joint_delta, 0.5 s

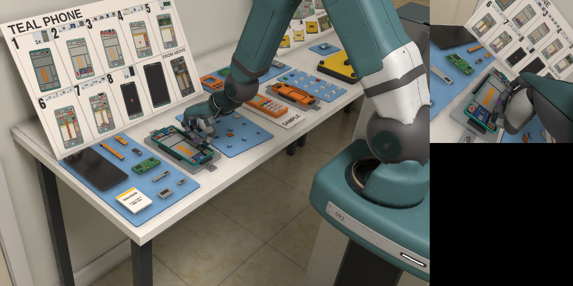R joints 94 33 130 -20 -1, 46 -467 840, -1 0 -100, -5 -100 0, 4, tips 18 32 107, 18 59 107, 6 44 65. Torso joints 628. Base. Camera 741 164 1507, -63 -52 -58, -67 74 7

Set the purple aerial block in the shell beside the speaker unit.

R521528496475495496t500504497i500496498m500500500 B500500500
